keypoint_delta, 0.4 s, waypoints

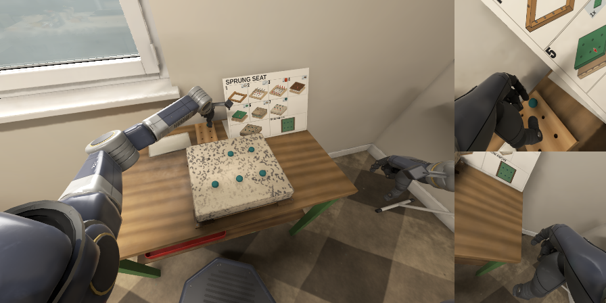R 464 446 253, 0 100 0, 13 0 99, 54, tips 15 0 124, 15 94 125, 6 44 75, -10 41 66, -21 39 59. L -77 522 626, 0 100 5, -2 5 -100, 18, tips 17 -24 106, 17 -70 107, 7 -43 74, -10 -41 66, -21 -39 59. Base. Head 11 50. Camera 611, 0 77 64, 100 0 0

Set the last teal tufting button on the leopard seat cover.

R500500500501500504500500495i500500500m500500500r500500499l500500499 L478531550500501496498500505t500500500i500500500m500500500r500500500l500500500 B500500500
